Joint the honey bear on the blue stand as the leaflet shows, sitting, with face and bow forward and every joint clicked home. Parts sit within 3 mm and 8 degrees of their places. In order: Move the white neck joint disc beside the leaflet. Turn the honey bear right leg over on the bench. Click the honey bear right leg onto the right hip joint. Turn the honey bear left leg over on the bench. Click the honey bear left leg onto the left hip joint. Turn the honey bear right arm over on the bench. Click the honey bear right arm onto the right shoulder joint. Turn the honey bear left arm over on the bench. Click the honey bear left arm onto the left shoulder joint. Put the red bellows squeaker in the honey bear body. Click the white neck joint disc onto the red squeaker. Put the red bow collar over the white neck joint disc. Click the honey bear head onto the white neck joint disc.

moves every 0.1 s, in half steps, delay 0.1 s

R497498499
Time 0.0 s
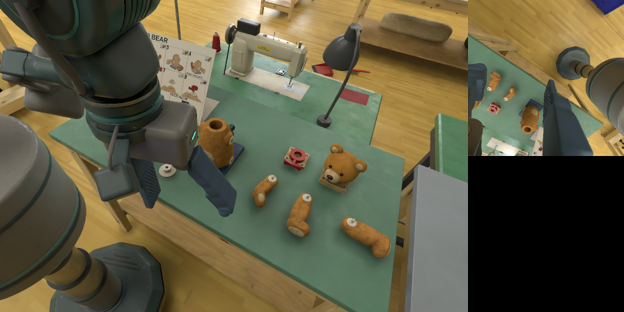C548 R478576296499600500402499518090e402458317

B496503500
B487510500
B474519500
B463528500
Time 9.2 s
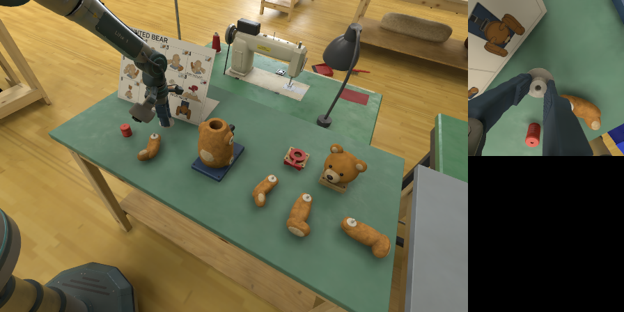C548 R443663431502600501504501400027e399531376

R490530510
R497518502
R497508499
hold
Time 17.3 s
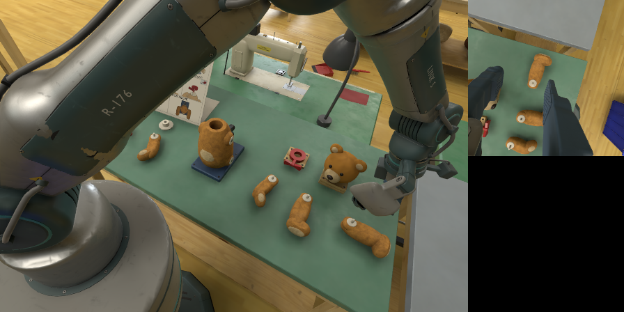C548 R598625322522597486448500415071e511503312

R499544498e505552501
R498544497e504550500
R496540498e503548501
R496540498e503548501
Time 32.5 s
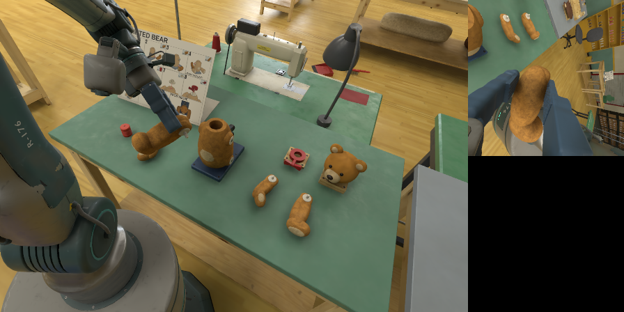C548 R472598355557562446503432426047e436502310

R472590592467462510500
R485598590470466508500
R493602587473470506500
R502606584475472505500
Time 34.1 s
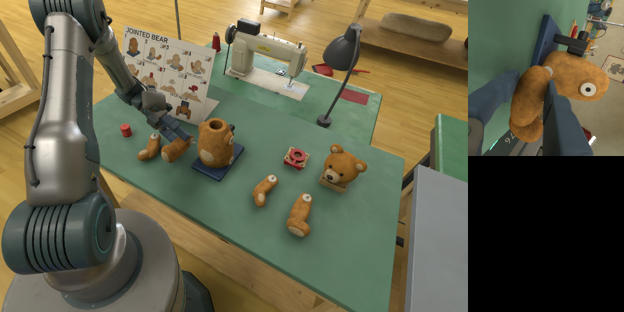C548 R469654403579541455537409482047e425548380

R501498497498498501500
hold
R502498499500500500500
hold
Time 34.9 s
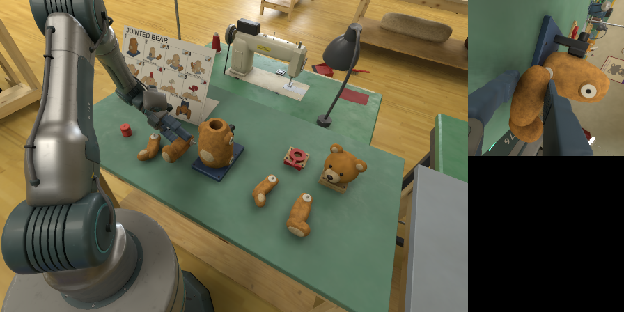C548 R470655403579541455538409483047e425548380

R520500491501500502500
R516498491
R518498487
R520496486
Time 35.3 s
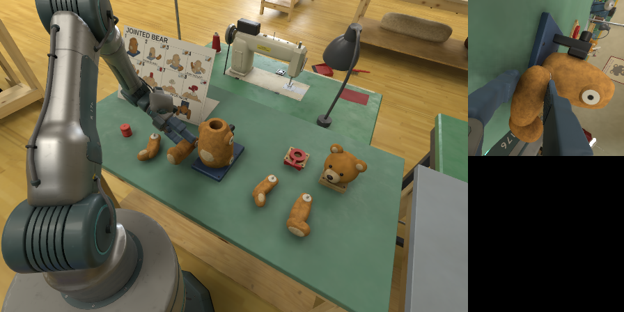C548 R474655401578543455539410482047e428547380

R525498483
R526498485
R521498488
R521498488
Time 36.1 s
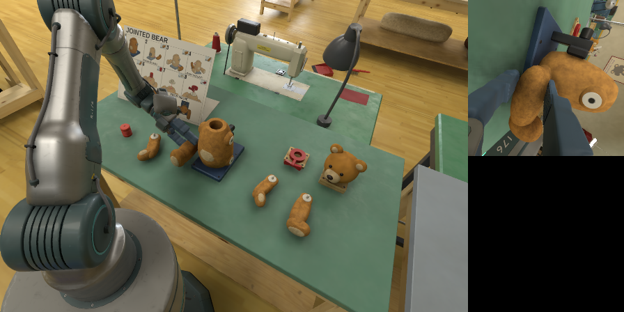C548 R477655399578543455539410482048e431546379

R493498504
R493498504
hold
R493496504
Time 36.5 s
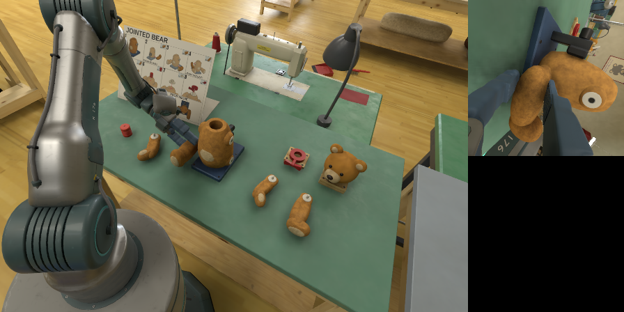C548 R477655399578542454538409482048e430547379

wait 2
R498496501
R502498499503500501513
hold
R502498499
hold
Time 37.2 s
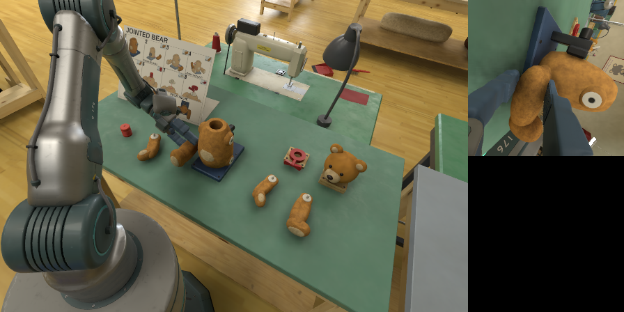C548 R477655399579542455538409482048e430547379

hold
hold
R500498500
R498494501
R491490505
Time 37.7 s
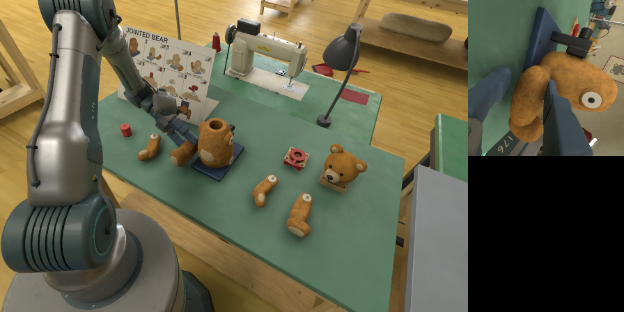C548 R477655399578542455538410482061e430547379

R476480511
R462472518
R454468524
R453468527
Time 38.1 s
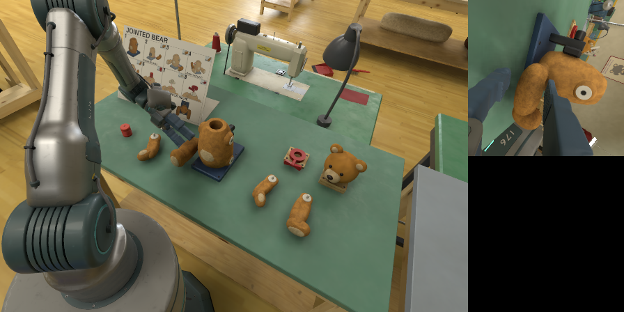C548 R472651403578543455539410481061e428545378

R464474521
R476482511
R490490503
hold
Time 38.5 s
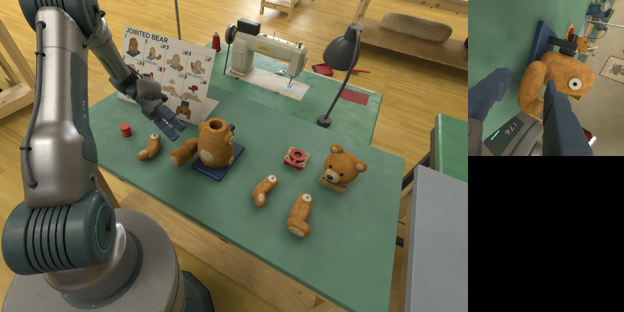C548 R465647407578543455538410481061e423545377

hold
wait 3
R505500497
hold
hold
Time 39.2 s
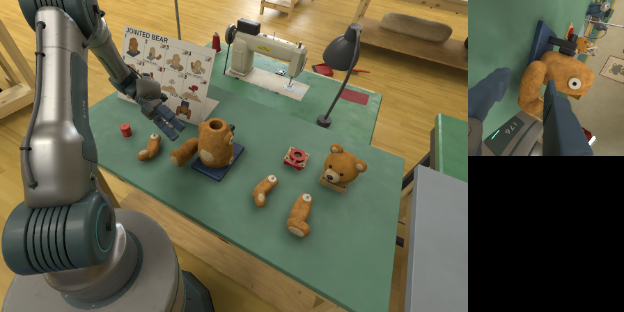C548 R465647407578543455538410481061e423545377

hold
R506488494505504497503
R513476490513512495507
R527456482525524488500
R537440476536534482503
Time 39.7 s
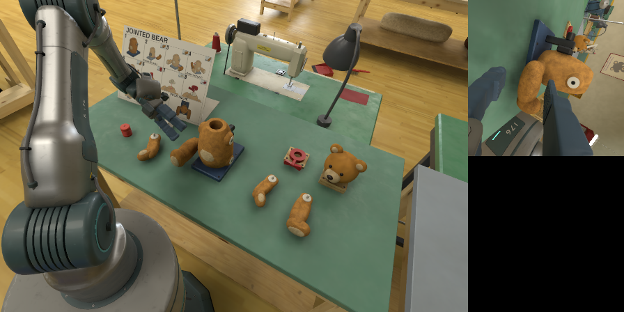C548 R466645406578543454536410477068e424543376

R546424469546546476500
R553416465553552472500
R556418461553556467500
R557426463552558466500
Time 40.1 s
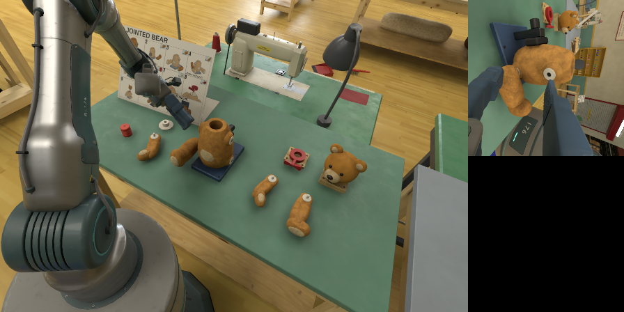C548 R475632401570547446511418443071e433533369

R555434464549560465500
R555440464548560463500
R552448463546560460500
R553454465543560459500
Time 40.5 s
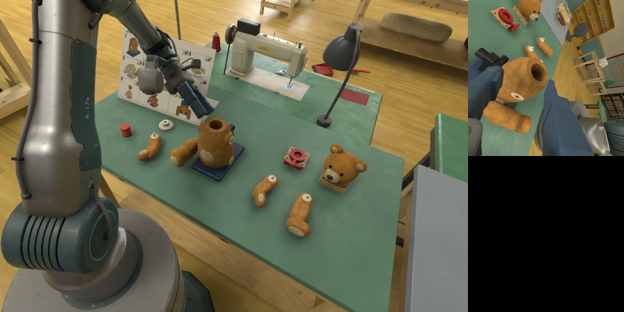C548 R486619394558552437466446423071e442525360

R553462465540560458500
R553468465539560456500
R552474466538562455500
R552478466537562456500
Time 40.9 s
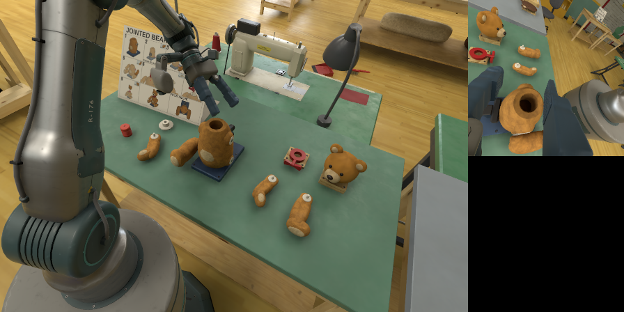C548 R497611387546556431425484436071e450521354

R553484465534562455500
R553486465531562454500
R552490466529564453500
R550494467529564453500
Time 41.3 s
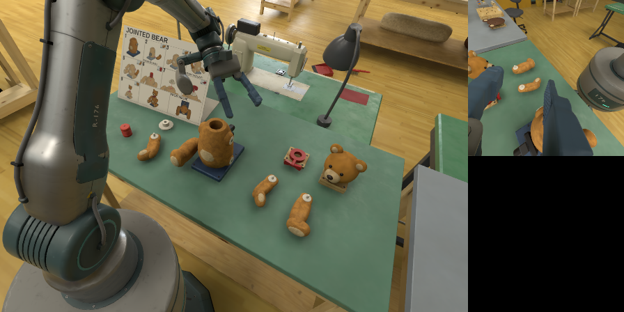C548 R507608381533561428406523475071e457520350

R550498467526566453500
R550500467524566454500
R550504467521566453500
R550506467520566451500
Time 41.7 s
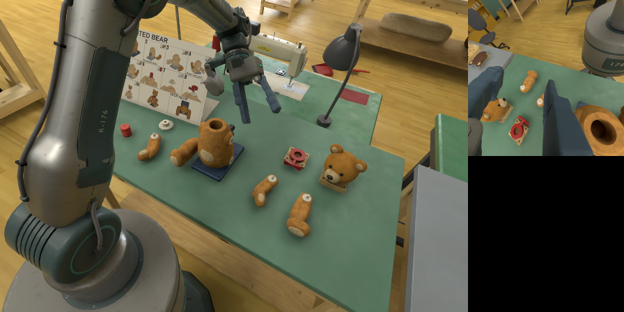C548 R518608374520566427418552525071e465520347

R550508467519568452500
R550510467517568453500
R551514468514568453500
R550518467512568454500
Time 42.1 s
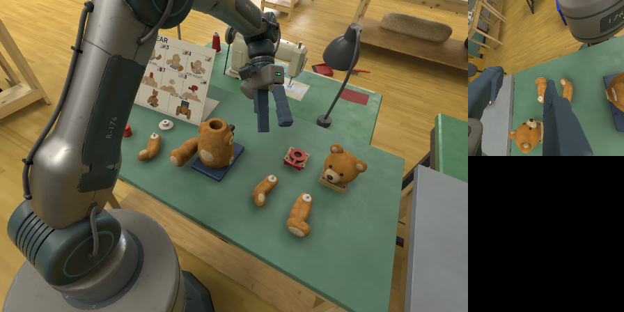C548 R529610368508571430460567563071e473522344

R551520468511570455500
R550524467509570456500
R549530469506572455500
R549536469505572456500
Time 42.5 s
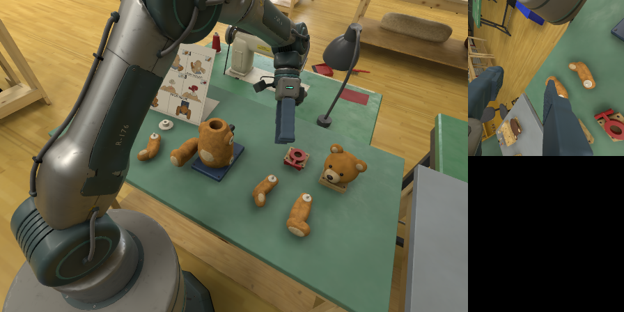C548 R539614362497575434516566574071e482525342

R549544469505572456500
R551548468503572457500
R549554469501572458500
R549560469499574459500
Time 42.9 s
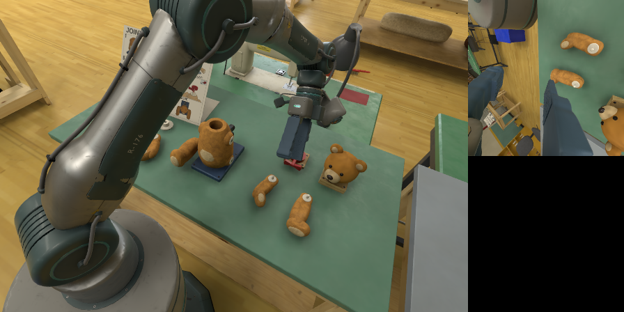C548 R550623356488579440568551553071e491530340

R549568469498574460500
R551572468498576460500
R551580468496574461500
R549584469495574464500
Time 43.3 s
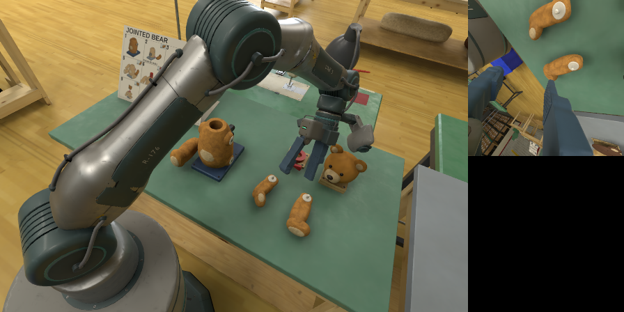C548 R560637350481582447596528508071e503539338

R544582472495568468500
R540572477496558472500
R525548483498538480500
R513526490500522488500
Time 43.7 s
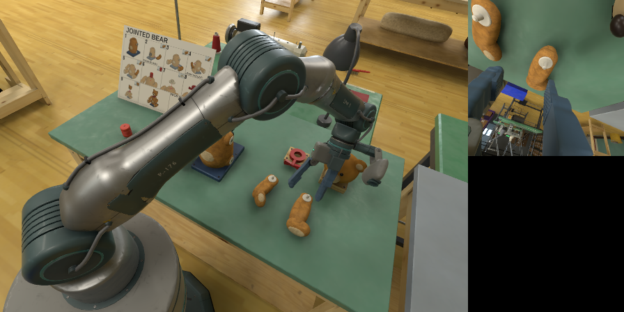C548 R570653345475585454592506462071e513550335

R502508496500510493500
R501504497
R501502497499502498500
R501500497
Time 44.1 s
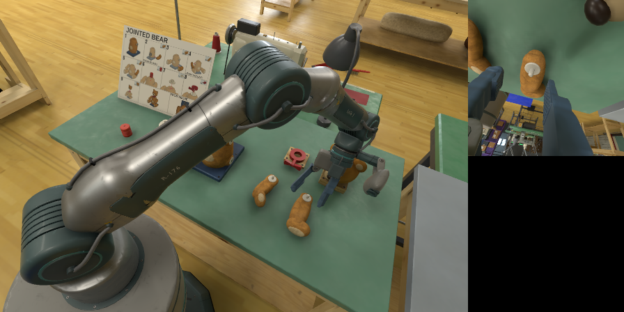C548 R572657344475587456588501452071e515552334

hold
hold
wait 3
R495496499
R493496500
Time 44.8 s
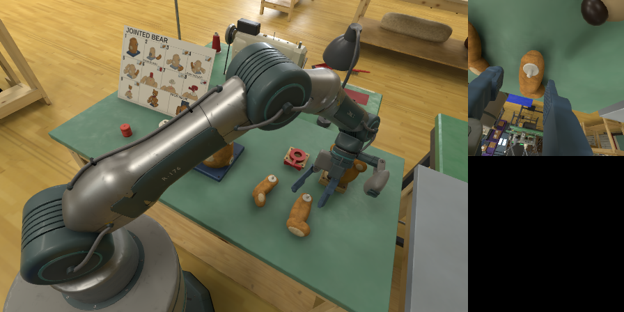C548 R572658344475586456587500451071e515553334

hold
hold
hold
R494506494
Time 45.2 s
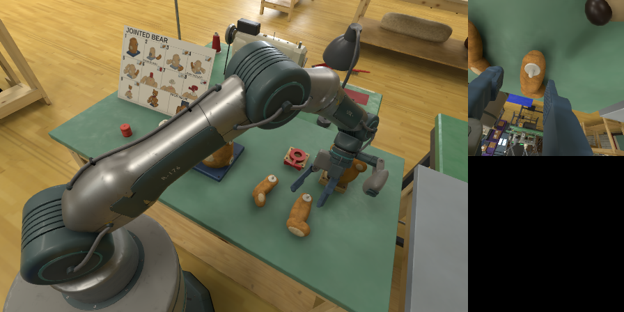C548 R572658344475586456587500451071e515553335

R490518487
R484534479
R480544477502498499500
R478542478
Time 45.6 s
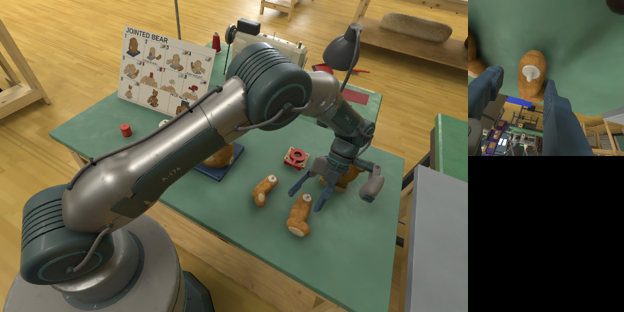C548 R570663341475586456587500451071e515553334

R483534482500498500496
R487520489
R492510493
R494500497
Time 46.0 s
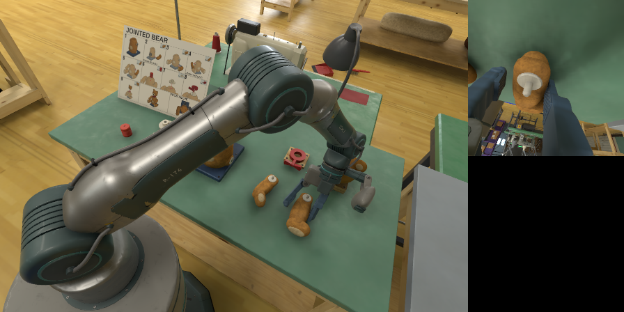C548 R567669339476586456588500452067e516554334

R496498498
hold
R499498498502500499480
hold
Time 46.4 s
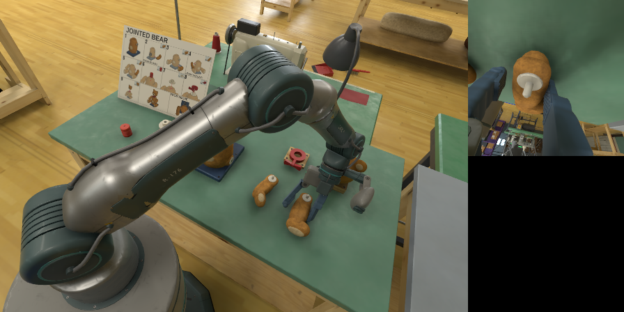C548 R567670338476586456588500452062e516554334

hold
R497496499
R497496499500500500493
R497496499500500500504
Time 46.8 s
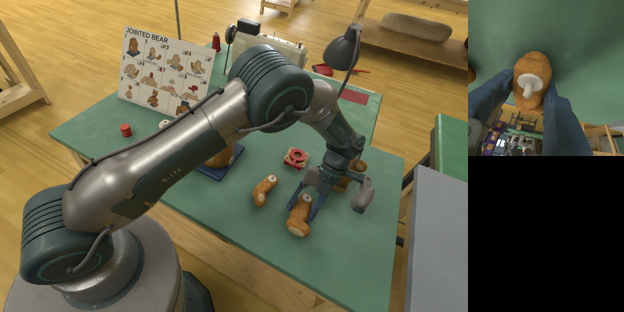C548 R567670338476587457588500452052e516553333

hold
hold
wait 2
R497490499
R497482499
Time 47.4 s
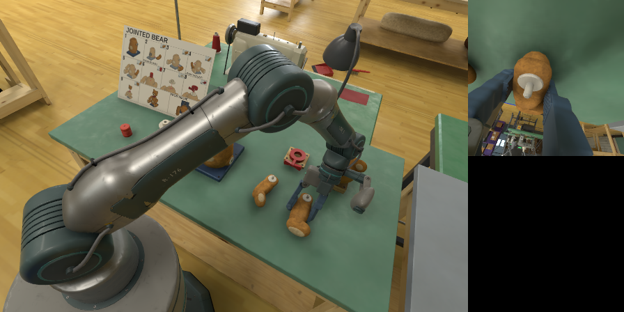C548 R567670338476587456588501452052e516553333

R500470500506498499500
R501462502514494501500
R506458506532486503500
R510460513548478503500
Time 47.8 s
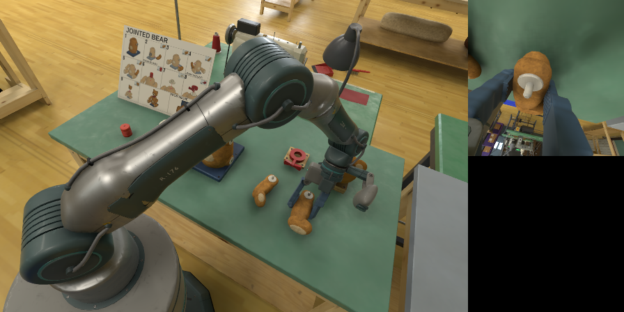C548 R567665339477588460589502454052e514549332

R512468516562472503500
R514476520572470505500
R515482522577468506500
R516482521579466505500
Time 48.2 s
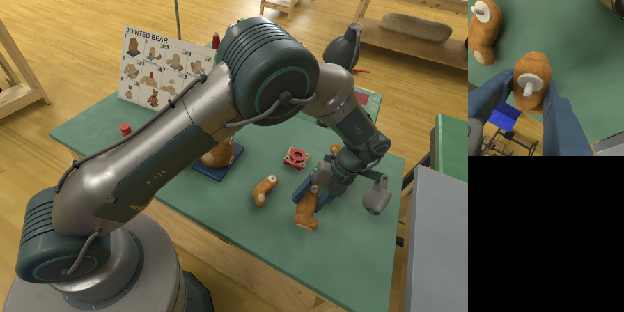C548 R569659342478597492595519475052e512540321

R515480522578466503500
R512478521579468505500
R512476521579468505500
R511474519581466504500
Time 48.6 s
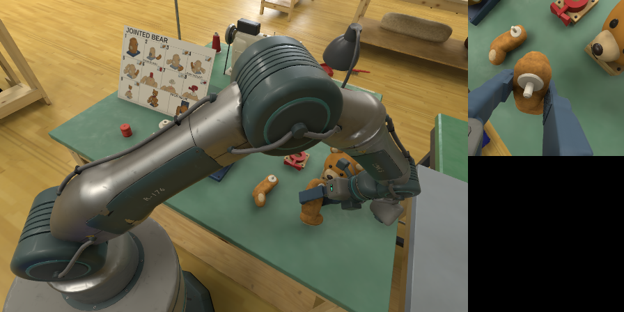C548 R573656347471589536596527510052e516542309

R511474519581466504500
R508474518580466507500
R508476514571470507500
R505478509561474506500
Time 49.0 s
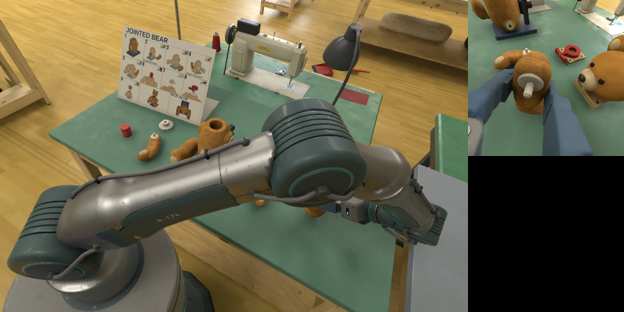C548 R576651351456559567588515545052e527557301

R500482504544484505500
R497488502527490503500
R496494500514496501500
R498496501507496500500
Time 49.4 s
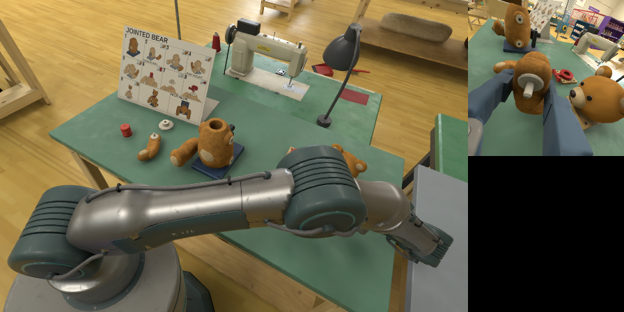C548 R577648352445535576581501558052e533572299

R497498499
hold
hold
R498504497
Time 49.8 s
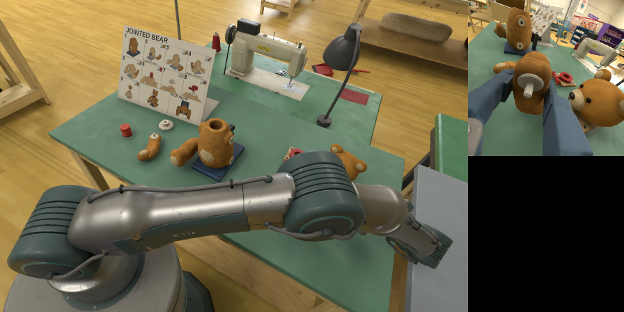C548 R577648352443532576580500560052e534575299

R500512493
R504526486
R506534483497500499500
R510532478
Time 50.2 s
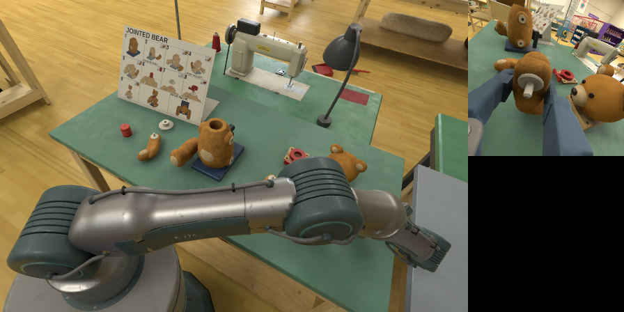C548 R578652351443532576580500560052e535577298

R514522476
R519514468494502494500
R523512464486502487500
R528520456472500479500
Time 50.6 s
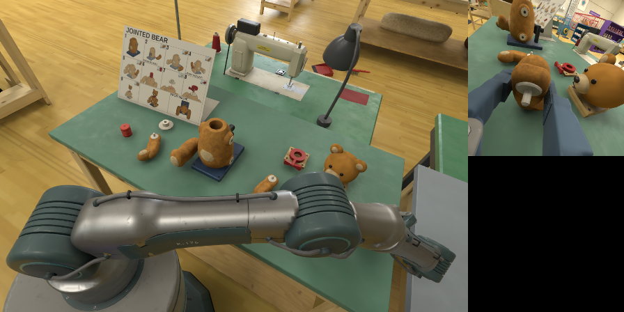C548 R581655346444535575580500560052e536583296

R530526455462500474500
R527532454454500469500
R525536455451500464500
R524536461451498464500
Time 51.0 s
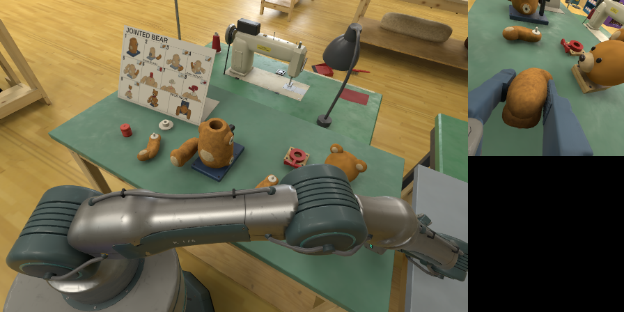C548 R588661338453561563581500559053e535577295

R519532468456498468500
R513522479468500477500
R507514484479500484510
R502506492490498490503
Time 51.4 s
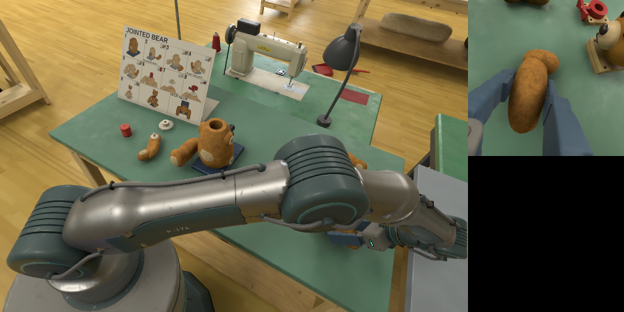C548 R591667332466582545581500559053e531566298

R501500497494498494500
R499498498489498497500
R501498495480498498500
R504500491466496497500
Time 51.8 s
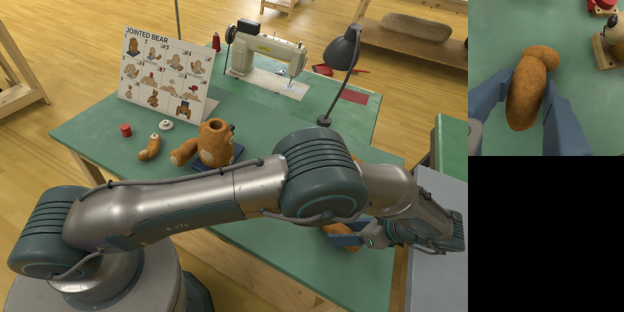C548 R592668332468586539580502560056e530564300

R505502488451492496500
R505502485437490495500
R506500483432490493500
R507498480433490492500
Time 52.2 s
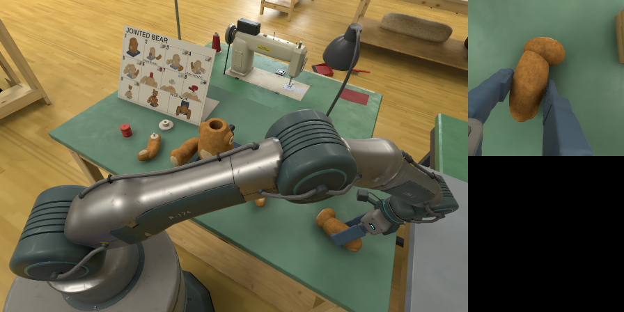C548 R594669329470595506577521560056e529564308

R507498480439490494500
R503498485451494496500
R501498490468496497500
R499496494485498497500
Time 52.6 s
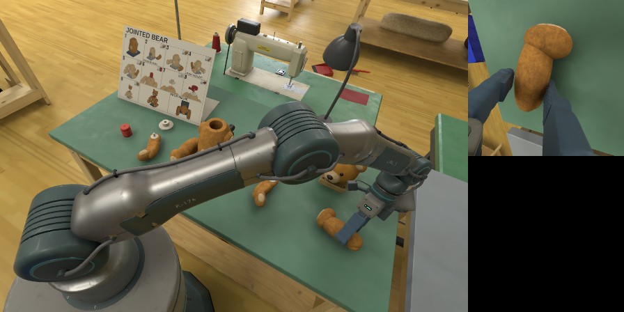C548 R595669326474591469575539553056e529569320

hold
hold
hold
R498496497493494500500
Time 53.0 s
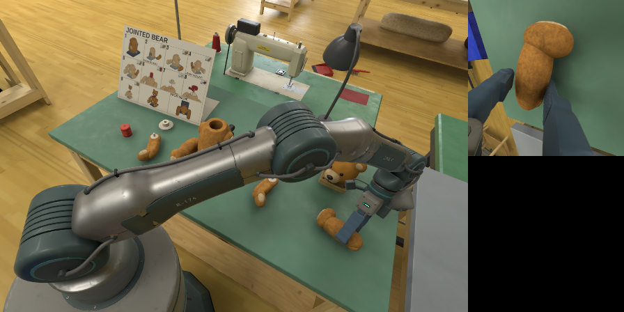C548 R595669326475590465575541552056e529571322

R498496497483490498500
R498496497472482495500
R501496495466478494500
R501496495469480495500
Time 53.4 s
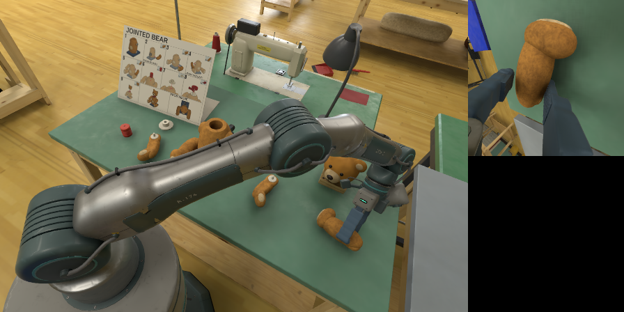C548 R596668325480585452571547553056e528572326

R499496494475484496460
R497496495486492496460
R496496498495496499460
R499496498500500500490
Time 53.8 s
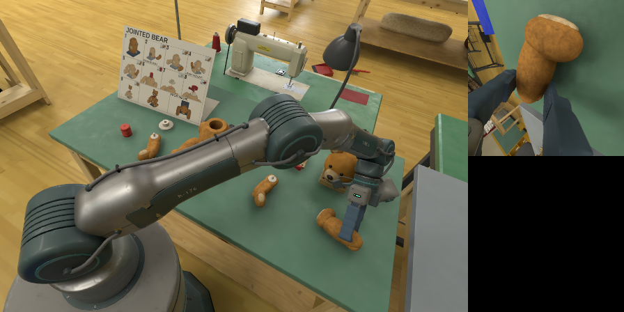C548 R596668325487578439568552552049e526574331

R499498498500500500490
R496498498500500500490
R496496498
hold
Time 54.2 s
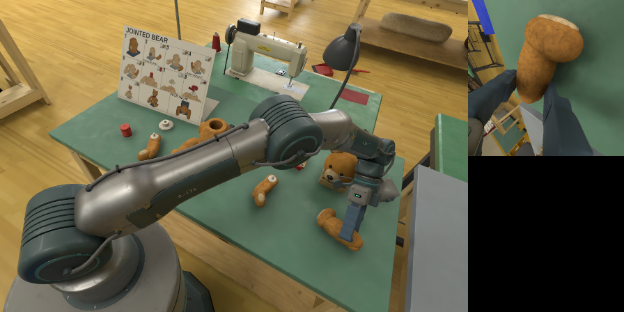C548 R596668325487578439567553552049e526574331

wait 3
R497490499
R495482499
R487464498503498501500
R477448500507494500500
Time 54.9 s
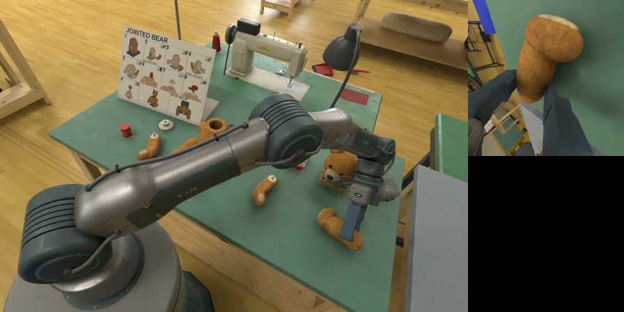C548 R596667325487578438567553552049e526573331

R454430501513488502500
R432422502521484504500
R408418505529478506500
R396422507535472508500
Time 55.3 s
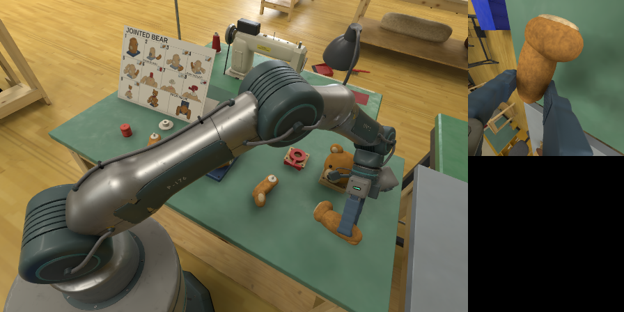C548 R588655325491582444562549561049e518553329

R388428514538468510500
R385432520542464513500
R384438528547460514500
R382446536552458514500
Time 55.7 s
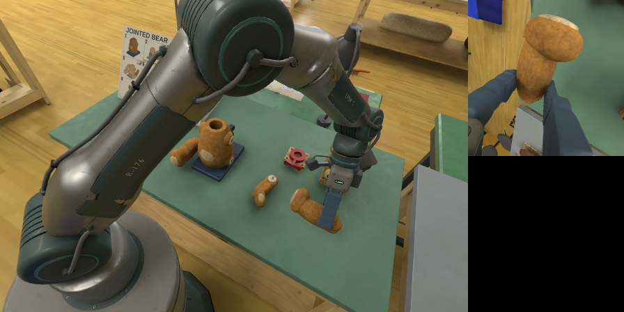C548 R567641328496593464544534583049e498526320

R384456546557454515500
R386464554560450516500
R393474562563446517500
R398484568563446517500
